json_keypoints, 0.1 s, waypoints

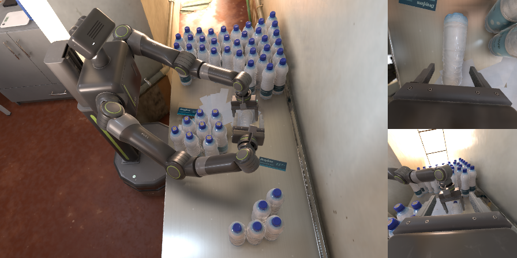R 658 -281 266, 13 96 -23, 99 -15 -7, 82. L 664 -158 69, 8 -26 -96, -98 15 -12, 87. Camera 572 -850 1151, -12 51 -85, 99 0 -14
{"right": {"points": [642.6, -396.4, 294.1, 607.5, -273.2, 269.3, 708.6, -288.3, 262.6]}, "left": {"points": [654.8, -127.2, 184.6, 611.7, -149.9, 62.6, 716.7, -166.0, 75.4]}}

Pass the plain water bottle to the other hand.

{"right": {"points": [642.2, -396.1, 295.2, 608.0, -272.9, 269.4, 708.9, -288.7, 263.2]}, "left": {"points": [650.6, -135.6, 158.1, 612.8, -158.2, 34.3, 717.1, -174.4, 51.6]}}
